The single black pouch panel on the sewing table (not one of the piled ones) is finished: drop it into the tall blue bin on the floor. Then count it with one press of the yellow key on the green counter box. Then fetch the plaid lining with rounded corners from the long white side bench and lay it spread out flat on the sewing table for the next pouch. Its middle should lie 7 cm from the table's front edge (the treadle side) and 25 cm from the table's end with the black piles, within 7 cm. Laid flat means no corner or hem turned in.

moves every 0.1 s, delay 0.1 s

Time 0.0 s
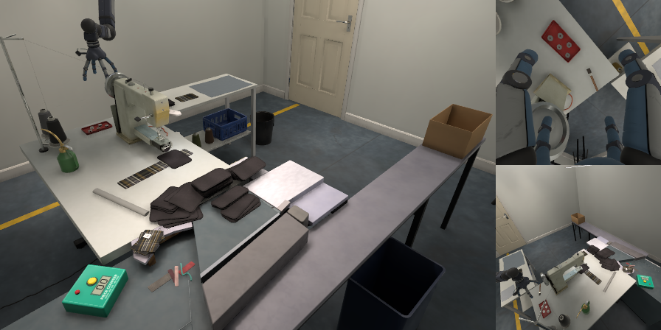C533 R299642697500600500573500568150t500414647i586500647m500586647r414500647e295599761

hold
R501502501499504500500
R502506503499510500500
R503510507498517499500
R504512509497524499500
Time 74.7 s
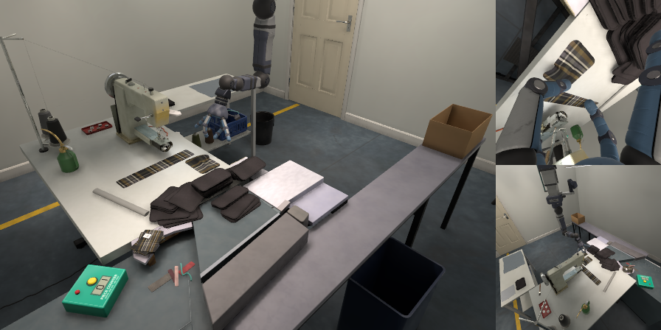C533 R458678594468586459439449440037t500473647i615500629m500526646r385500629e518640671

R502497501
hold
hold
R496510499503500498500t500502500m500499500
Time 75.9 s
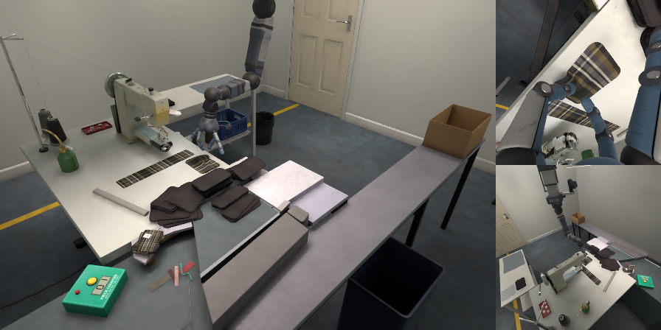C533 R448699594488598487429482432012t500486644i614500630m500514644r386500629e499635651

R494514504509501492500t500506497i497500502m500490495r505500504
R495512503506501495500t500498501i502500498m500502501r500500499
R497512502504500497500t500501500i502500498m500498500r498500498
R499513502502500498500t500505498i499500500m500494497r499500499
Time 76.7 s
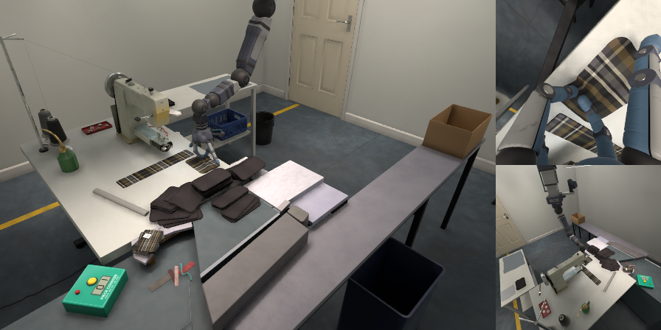C533 R446711596500600500427500432012t500485646i609500634m500513646r387500631e490629642

R501504501i504500496
Ri503500497m500503501
Rt500497502i503500497
Rm500504502
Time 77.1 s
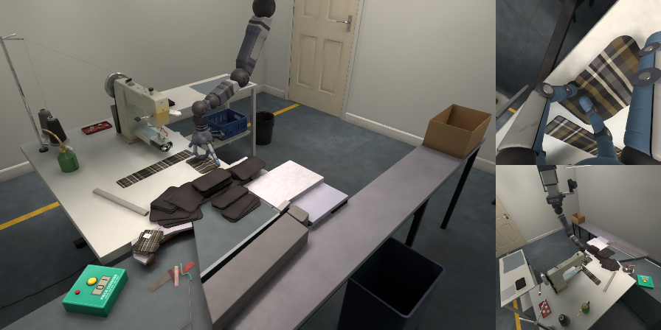C533 R446711596500600500427500432013t500486646i613500631m500514646r385500629e490629642

Rt500496502
Rm500504502
hold
Rt500495502m500505502
Rt500495503
Rm500505503
Rt500495503
R501501501499500501500t500494503m501506503
R501497501498500502500
R501491501496500504500t500494502
R500485500495500505500t500497501m500501500
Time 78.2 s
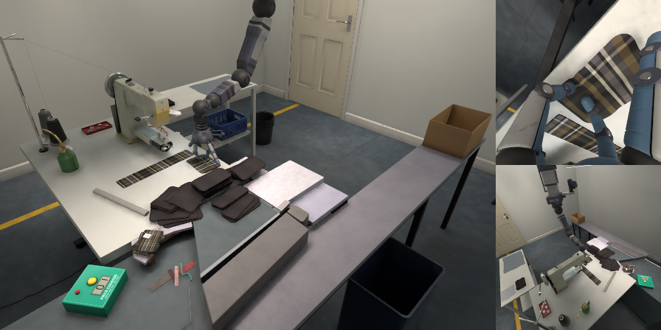C533 R446709596496600496427494432024t500480649i613500631m501520649r385500629e493631645

R502482501494500505500t500502499m499497499
R503481501493500506500t500504498m499496498
R505480501492499508500t500504498
R508476500490498510500
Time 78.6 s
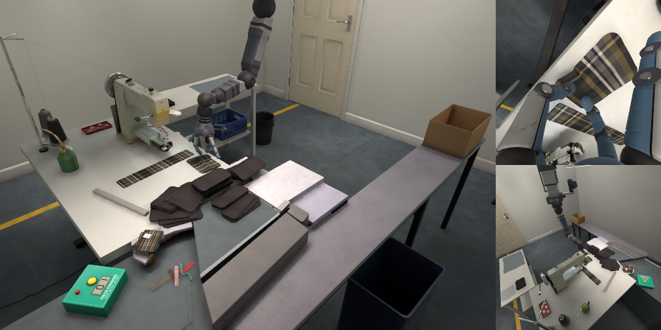C533 R447700596486598485429479433017t500484647i613500631m500516647r385500629e500636653

R511471502488498511500
R514468504487498511500
R515465505488498511500
R515465506489498510500
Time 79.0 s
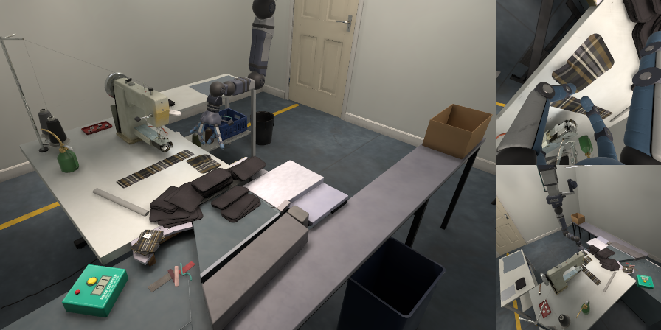C533 R452687597473591469435459436016t500484647i613500631m500516647r385500629e513640666

R512471505491499508500
R508479504494499506500
R504489502497499503500
R502497501499500501500
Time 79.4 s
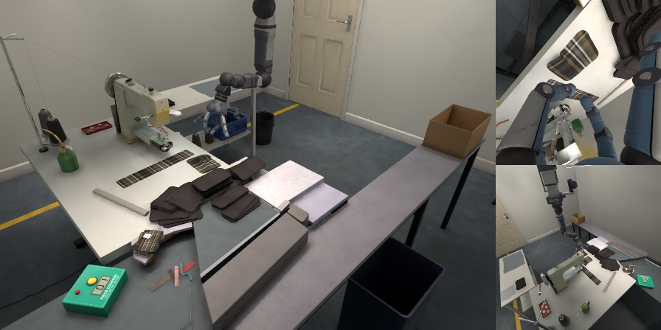C533 R455677599466585460440447439016t500484647i613500631m500516647r385500629e519640673

hold
R500500499
hold
hold
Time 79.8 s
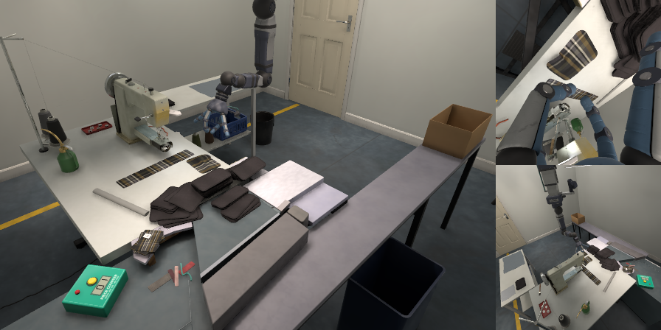C533 R455677598466585460440447439016t500484647i613500631m500516647r385500629e519640673

Rt500498500m500502500
Rt500495500m500505500
Rt500492500m500509500
Rt500490500m500511500
Rt500490500m500511500
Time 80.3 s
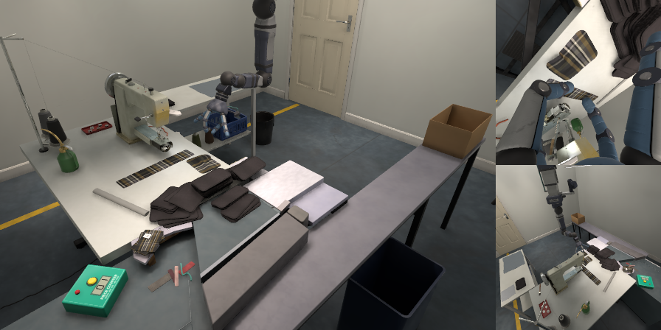C533 R455677598465585460440447440032t500476647i613500631m500524646r385500629e519640673

Rt500493500
hold
hold
hold
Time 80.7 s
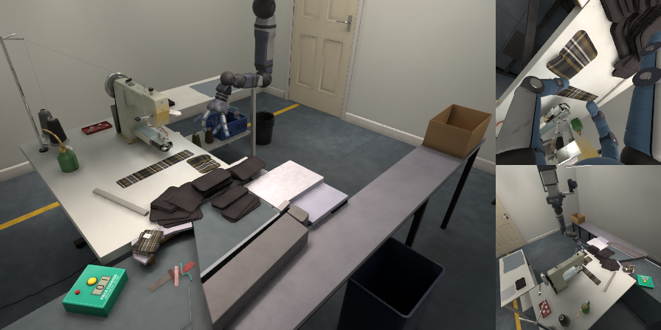C533 R455677598465585460440447440046t500469647i613500631m500531647r385500629e519640673

hold
hold
hold
hold
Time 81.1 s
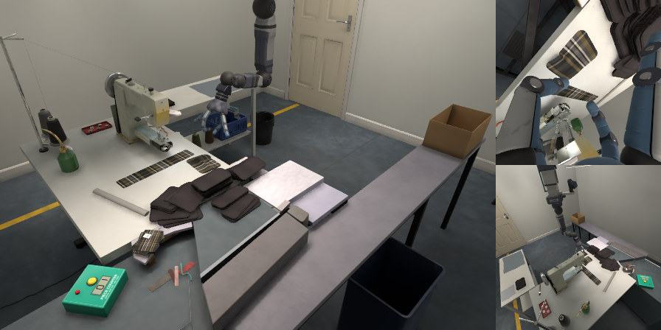C533 R455677598465585460440447440046t500469647i613500631m500531647r385500629e519640673

hold
hold
hold
hold
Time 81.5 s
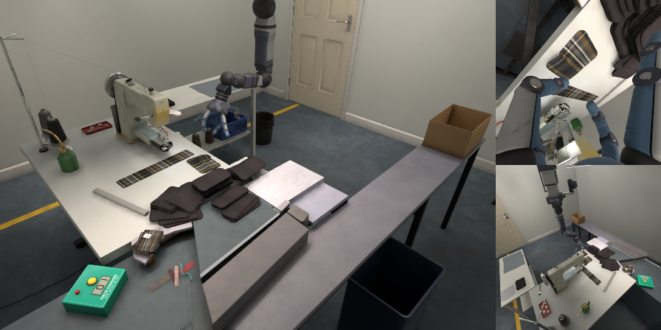C533 R455677598465585460440447440046t500469647i613500631m500531647r385500629e519640673

done
